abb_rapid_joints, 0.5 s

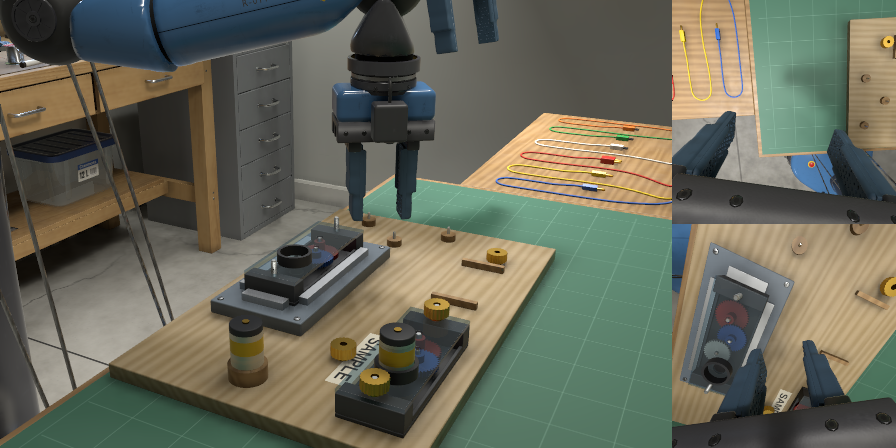R joints -1 8 95 0 -103 79, 486 -209 104, 0 0 -100, 98 20 0, 39. L joints -10 24 95 4 -107 155, 592 110 230, 19 -10 -98, -59 -80 -3, 94. Torso joints 831. Base. Camera 501 -938 370, -8 93 -37, 100 8 0
T_ROB_R: MoveAbsJ [-0.9,8.2,94.9,0.0,-103.0,79.2], vmax, fine, tool0;
T_ROB_R: g_MoveTo 38.6;
T_ROB_L: MoveAbsJ [-10.0,23.8,94.8,4.2,-106.8,155.0], vmax, fine, tool0;
T_ROB_L: g_MoveTo 94.0;
Set_torso [831.4];
Set_base [0.0,0.0,0.0];

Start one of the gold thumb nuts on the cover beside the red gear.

T_ROB_R: MoveAbsJ [-3.7,15.8,83.1,-0.2,-99.0,30.3], vmax, fine, tool0;
T_ROB_R: g_MoveTo 35.6;
Set_base [0.1,0.0,0.0];
